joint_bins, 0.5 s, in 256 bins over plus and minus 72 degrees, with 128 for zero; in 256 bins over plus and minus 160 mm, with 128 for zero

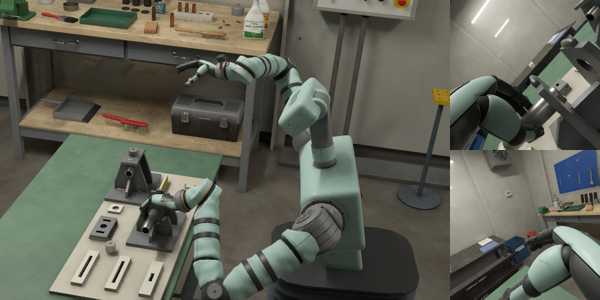R joints 125 92 -68 127 -158 109 -70, 531 -266 403, 85 33 -41, 40 -91 11, 81, tips 13 -10 103, 18 89 104, 3 90 105. L joints 61 39 -34 125 53 -115 92, 564 98 110, 43 -3 -90, -90 10 -43, 21, tips 14 -19 104, 18 -53 105, 4 -53 106. Torso joints 162. Base. Camera 269 1644 1241, 5 -87 -49, -99 -9 6

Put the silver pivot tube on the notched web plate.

128 128 128 128 128 128 128 255 128 128 128 128 128 128 128 128 128 130 124 126 127 127 125 130 21 128 128 128 128 128 128 128 128 128 128 128 128 128
